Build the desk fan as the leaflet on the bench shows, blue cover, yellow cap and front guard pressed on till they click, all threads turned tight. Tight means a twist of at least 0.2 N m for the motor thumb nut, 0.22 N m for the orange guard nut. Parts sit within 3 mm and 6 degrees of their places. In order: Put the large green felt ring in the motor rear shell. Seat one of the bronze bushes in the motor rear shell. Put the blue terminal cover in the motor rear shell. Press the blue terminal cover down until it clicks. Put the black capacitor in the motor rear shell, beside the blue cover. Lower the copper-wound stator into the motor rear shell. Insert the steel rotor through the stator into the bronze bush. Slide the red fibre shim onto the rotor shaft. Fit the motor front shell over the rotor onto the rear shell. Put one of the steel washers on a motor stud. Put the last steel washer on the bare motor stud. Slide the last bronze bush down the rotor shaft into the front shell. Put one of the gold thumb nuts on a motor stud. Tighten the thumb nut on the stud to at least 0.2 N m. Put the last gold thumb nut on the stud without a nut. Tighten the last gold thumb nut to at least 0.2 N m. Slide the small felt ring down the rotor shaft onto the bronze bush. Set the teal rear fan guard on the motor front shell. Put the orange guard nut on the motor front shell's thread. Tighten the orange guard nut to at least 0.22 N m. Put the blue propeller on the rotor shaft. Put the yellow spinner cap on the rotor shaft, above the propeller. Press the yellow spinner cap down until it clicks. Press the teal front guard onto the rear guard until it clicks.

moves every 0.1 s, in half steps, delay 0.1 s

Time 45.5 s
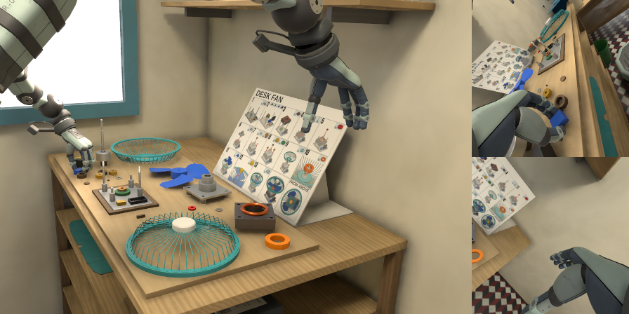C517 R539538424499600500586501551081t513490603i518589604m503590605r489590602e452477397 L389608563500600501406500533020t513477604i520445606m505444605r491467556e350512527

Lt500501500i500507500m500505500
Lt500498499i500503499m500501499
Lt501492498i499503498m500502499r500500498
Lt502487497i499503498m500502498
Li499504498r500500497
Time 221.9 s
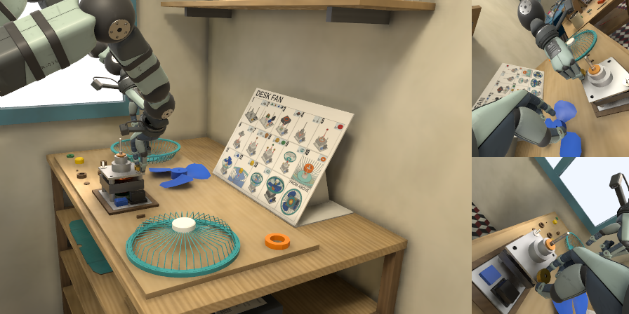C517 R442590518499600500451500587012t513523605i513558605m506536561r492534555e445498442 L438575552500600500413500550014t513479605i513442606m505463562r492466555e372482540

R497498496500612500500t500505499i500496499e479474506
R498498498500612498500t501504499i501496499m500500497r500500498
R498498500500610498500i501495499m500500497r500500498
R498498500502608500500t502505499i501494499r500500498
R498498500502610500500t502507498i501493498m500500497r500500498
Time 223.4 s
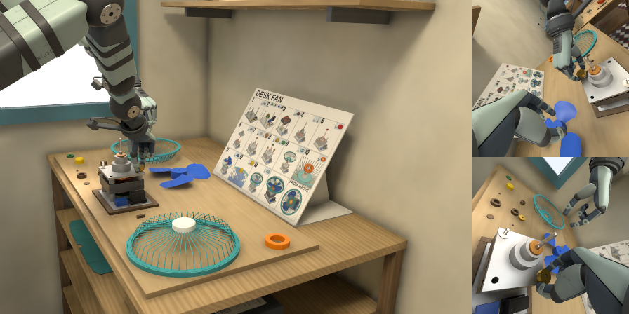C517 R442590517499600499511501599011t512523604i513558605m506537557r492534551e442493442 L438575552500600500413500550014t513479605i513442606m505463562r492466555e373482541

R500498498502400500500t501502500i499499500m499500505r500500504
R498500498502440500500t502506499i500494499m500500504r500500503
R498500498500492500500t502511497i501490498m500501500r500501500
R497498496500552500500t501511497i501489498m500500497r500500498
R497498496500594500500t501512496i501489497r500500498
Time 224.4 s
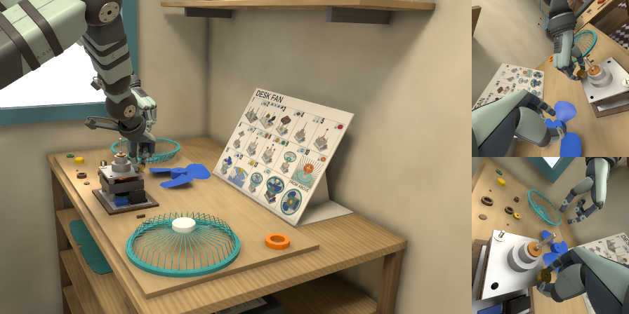C517 R442590517499600499539501592009t511526604i513557605m505537555r492534550e438491446 L438575552500600500413500550014t513479605i513442606m505463562r492466555e372482541

R498498500502602498500
R498496498502564498500
R500498498502524500500m500501499r500501499
hold
hold
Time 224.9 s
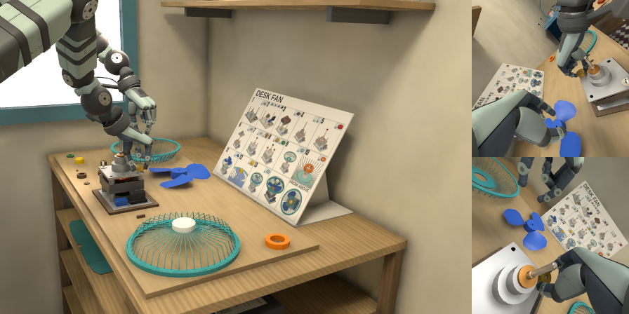C517 R442590517500600500588500547009t510525604i513556605m505537553r492535548e425492461 L438575552500600500413500550014t513479605i513442606m505463562r492466555e373482541

Rt502508498i501493498
R500498500498494500500t500502500i500498500
R500498498498458500500t499500500i500501500
R502498498500418500500t500499500
R503500495500396502500i500501500
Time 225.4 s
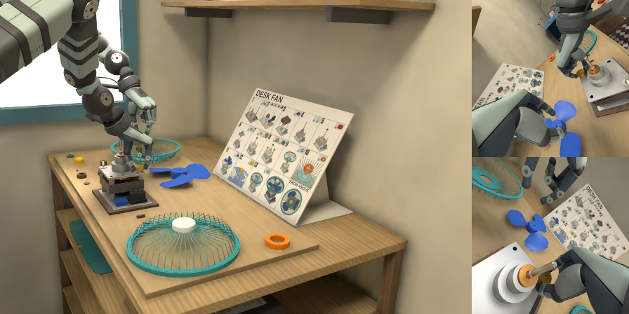C517 R442590518500600500582501558011t510524605i512557605m505538553r492535548e427491458 L438575552500600500413500550014t513479605i513442606m505463562r492466555e373482541

R503500493500392502500e575518418
R501498496502390500500
R498498498502390500500
R498498500500388500500
R498500498500390500500t502501500m500499507r500498506
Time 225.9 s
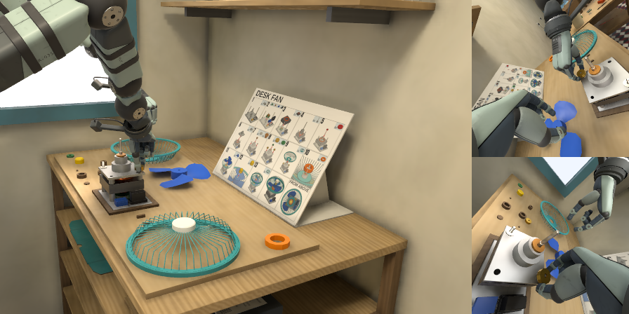C517 R442590517499600500499500600013t511523604i512558605m505538553r492535548e443494441 L438575552500600500413500550014t513479605i513442606m505463562r492466555e372482541

R498500498500422502500m500499510r500498508
R497500496500468502500t502505499i501495499m500499507r500499506
R497498496500530500500t501510497i501491498m500500501r500501500
R497498496500582500500t501512496i502489497m500500497r500500497e498478478
R497498496500608500500t502511497
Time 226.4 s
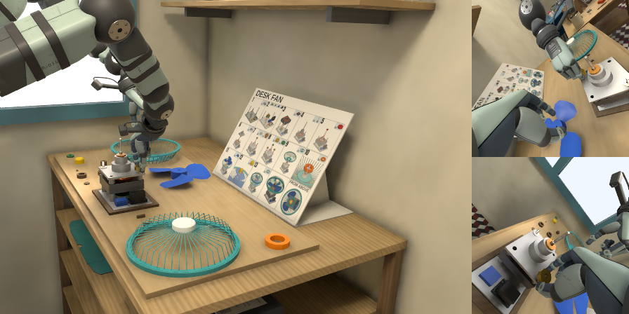C517 R442591518499600499455500589009t512525604i513557605m506536561r492534554e445498442 L438575552500600500413500550014t513479605i513442606m505463562r492466555e372482540

R498498498500612498500m500500497r500500498
R498498498500610498500i501489497m500500497r500500498
R498498498500608498500r500500498
R498498500500610498500m500500497r500500498
R498498500502610498500t502509498i501491498r500500498
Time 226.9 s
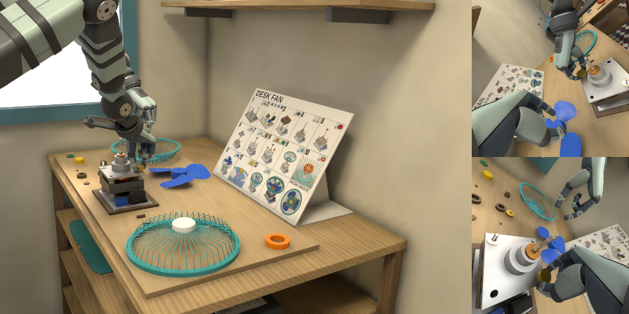C517 R442591517499600499550501587009t512525604i513557605m506536556r492534550e436491448 L438575552500600500413500550014t513479605i513442606m505463562r492466555e372482540

R498496498502580498500t501505499i501496499m500500499r500500499
R498496498502538500500t500501500i500501500m500500502r500500501
R500498498500480500500t501500500i500501500
R502498498500428500500e556494442
R501498496500400500500
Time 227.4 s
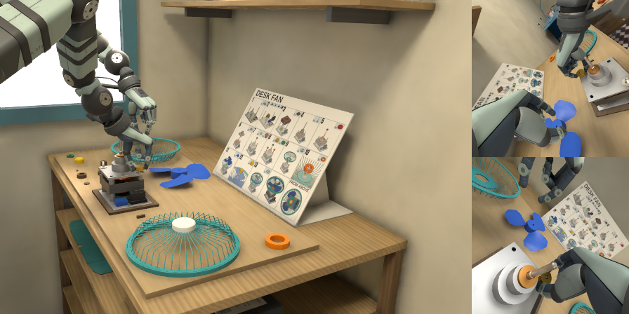C517 R442590518500600500584500554011t511524605i513557605m506536556r492534550e426491459 L438575552500600500413500550014t513479605i513442606m505463562r492466555e373482540

R501500496500392500500
R502500498500390500500t499502499
R500500500500388502500
R500498498500386502500t499502499
R498498498500386500500
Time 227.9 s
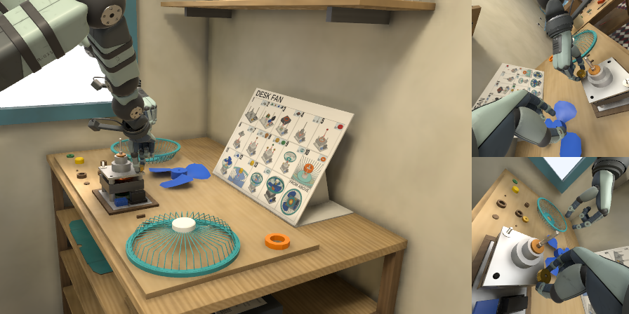C517 R442590517499600499505501600011t513524604i513558605m506536556r492534550e443494441 L438575552500600500413500550014t513479605i513442606m505463562r492466555e373482541

R500498498502410500500t500501500m500500506r500500506
R498500498502454500500t501505499i501494499m500500505r500500504
R498500498500512500500t501509498i501490498m500501501r500501501
R497500496498568500500m500500497r500500498e502486479
R497498496500602500500t501505499i500496499r500500498
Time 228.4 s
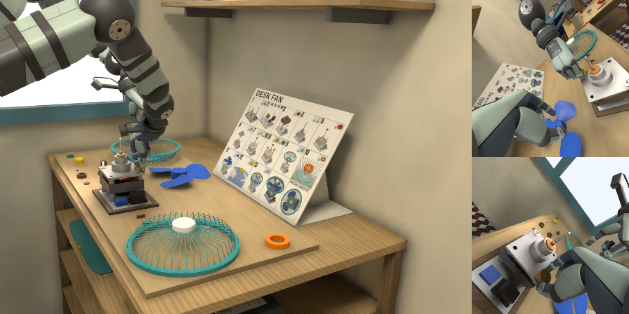C517 R442590518499600500451500587010t512525604i513557605m506536560r492534554e445498442 L438575552500600500413500550014t513479605i513442606m505463562r492466555e372482540

R497498496500612500500t502503500i500498500m500500497r500500498
R498498498500612500500t502504499i500496499r500500498
R498500498500608498500t502505499i500494499m500500498r500500498
R498500498500608498500t502507498i501492498m500500498r500500498
R498498500500610498500t502509498i501491498m500500498r500501498
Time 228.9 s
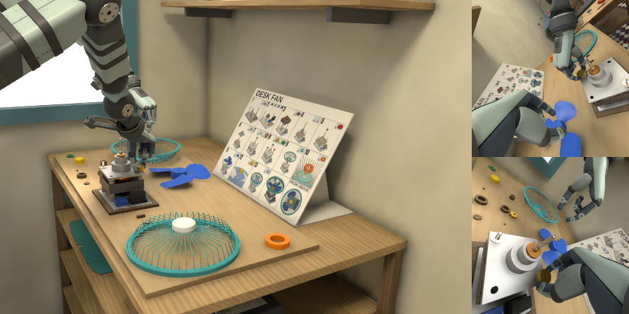C517 R442591517499600499544501590010t512525604i513557605m506537556r492534550e438491446 L438575552500600500413500550014t513479605i513442606m505463562r492466555e372482540

R498498500502592498500t501505499i501495499m500500499r500500499
R498498498502552498500t500501500i500501500m500500501r500500501
R500498498500498500500t501500500
R502500498500442500500t501500500i500501500
R501500496500406500500
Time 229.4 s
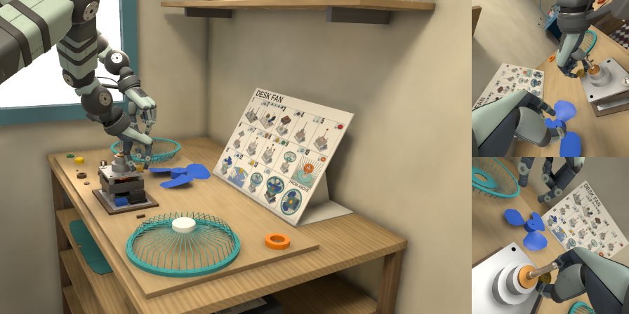C517 R442590517500600500586500551011t511524604i513558605m506537555r492534550e426492460 L438575552500600500413500550014t513479605i513442606m505463562r492466555e373482540

R501498496500394500500e576508413
R502498498500390500500i500499500
R502500498500388502500
R500498500502388502500
R498498500502388502500i500498500
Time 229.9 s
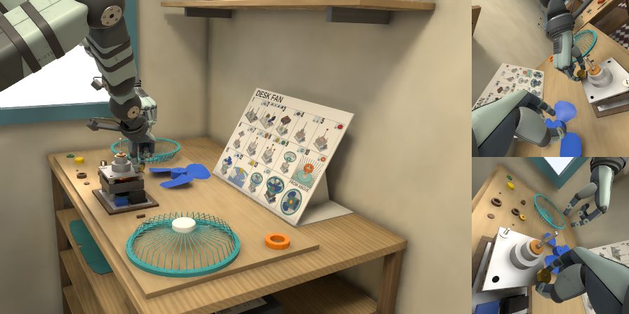C517 R442591517499600499511501599012t512523604i513558605m506537556r492534550e442494441 L438575552500600500413500550014t513479605i513442606m505463562r492466555e372482540

R498498498502400500500i500499500m500500507r500500506
R500498498500440500500t500506499i500495499m500500506r500500505
R497500496500492500500t501510498i501490498m500500502r500500501
R497500496500552500500i501491498m500500497r500500498
R497498496500594500500t501504499i501496499
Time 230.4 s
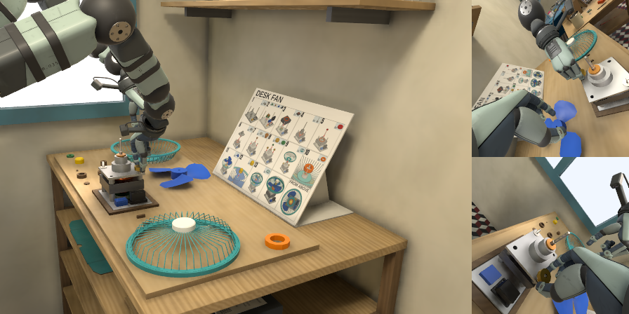C517 R442591518499600500449500586010t512525604i513557605m506536561r492534554e445499442 L438575552500600500413500550014t513479605i513442606m505463562r492466555e372482540

R497498496500610500500t502505499i501496499m500500497r500500498e484474499
R497498496500612500500t502506498i501494498m500500497r500500498
R496500499500610500500t502507498i501492498r500500498
R496498501500610498500t502508498i501490498m500500498r500500498
R494498501500610498500t503509498i501490498m500501498r500500498
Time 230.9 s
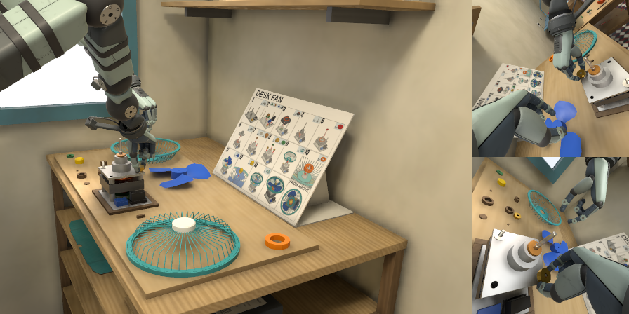C517 R442591517498600500539501592009t511526604i513557605m506536556r492534551e439492445 L438575552500600500413500550014t513479605i513442606m505463562r492466555e372482540

R494498501502602498500t504510497r500501498
R496496501502564498500t504511497
Rm500501499
Rr499501499
R498498500
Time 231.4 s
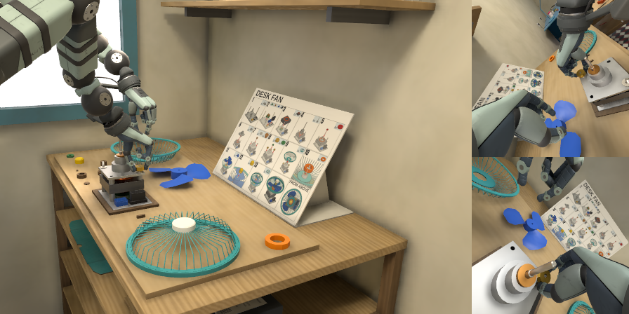C517 R442591517500600500588500548009t511525604i513556605m506538554r492535548e426492460 L438575552500600500413500550014t513479605i513442606m505463562r492466555e372482540

R498498500500502500500t503508498i501494498
Rt501502500i500498500r501500500
R498498502500492500500t500499500i500501500r501499501
R498498500500452500500
R500500498500414500500i500501500e565494430
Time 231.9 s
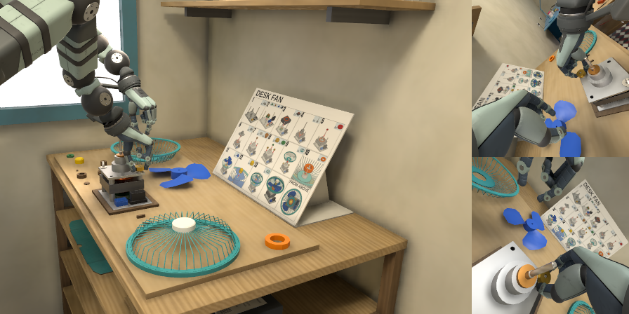C517 R442591517500600500587500549011t510524604i513557605m506538553r492536548e426492460 L438575552500600500413500550014t513479605i513442606m505463562r492466555e372482540

R501498496500396500500
R503498495500392502500
R502500498500390502500
R500500500502388502500
R498500498502386500500i500499500
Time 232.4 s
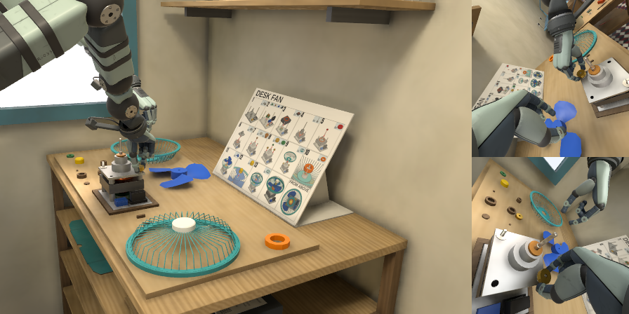C517 R442591517499600499517501599013t511523604i513558605m506538553r492535548e442493442 L438575552500600500413500550014t513479605i513442606m505463562r492466555e372482541

R500498498502392500500t502501500m499498509r500499507
R500498498500428500500t501499500i500496500
R498498498500474500500t501503499
R495498497500534500500t501508498i501492498m500501501r499500500e504496487
R497500495500586500500t501506499i501494498m500500497r500500497
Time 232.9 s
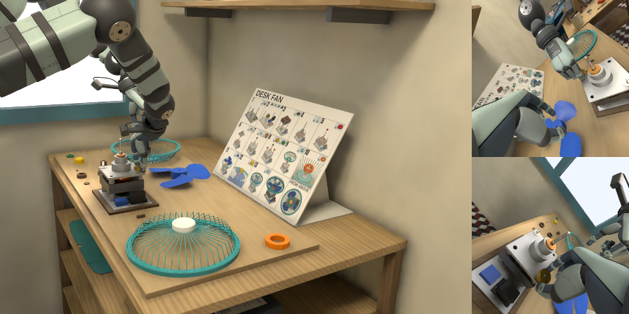C517 R442591518499600500447500585011t512523604i512557606m505536561r492534555e445499443 L438575552500600500413500550014t513479605i513442606m505463562r492466555e372482540

R497498495500610500500i501496499
R495498497500614500500t503506499i501495499m500500497r500500498
R496498499500612500500t503506499i501492498m500500497r500500498
R496498501500610498500t503508498i501490497r500500498
R496498501500610498500t503509497i501489497m500500497r500500498
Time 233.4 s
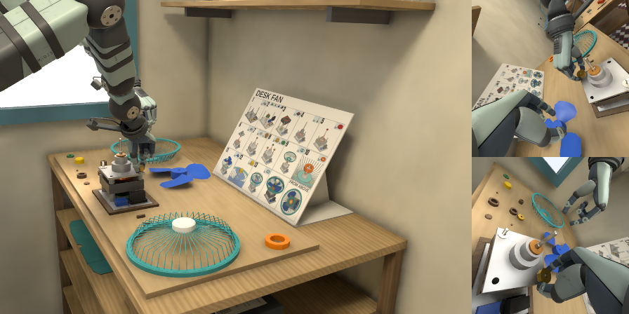C517 R442591517498600500533501594009t511525604i513557605m505536557r492534551e440492444 L438575552500600500413500550014t513479605i513442606m505463562r492466555e372482540

R496498501502608498500t503509498i501491498r500500498
R496496501502578498500t501504499i500497499m501500500r500501500
Rt500501500i500501500m500500502r500500501
R500498500502474500500t501500500i501501500e523500481
R500498498502424500500
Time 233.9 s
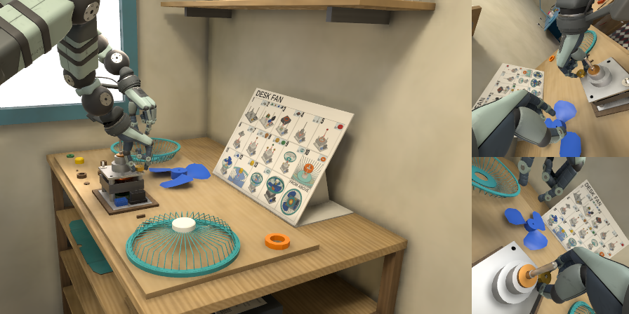C517 R442591517499600500588501548010t510524604i512557605m506536555r492534550e426492460 L438575552500600500413500550014t513479605i513442606m505463562r492466555e372482540

R501498496500400500500
R501498496500394500500
R502498498502392500500i499500500e563526428
R500498500502388500500
R500498498502386500500i500499500
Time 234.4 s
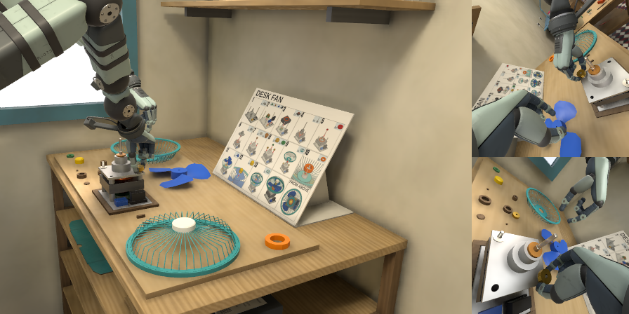C517 R442591517499600499523501597012t512523604i513558605m505536557r492534550e441493443 L438575552500600500413500550014t513479605i513442606m505463562r492466555e372482541

R500498498502386500500t501500500i500501500m500500502r500500502
R500498498500416500500t501503500i500497500m500500505r500500505
R498500498500460500500t502507498i501492498m500500503r500500503
R496500499500518500500t501511497i501488497m500501499r500501498
R495498497500572500500t501509498i501491498m500500497r500500498
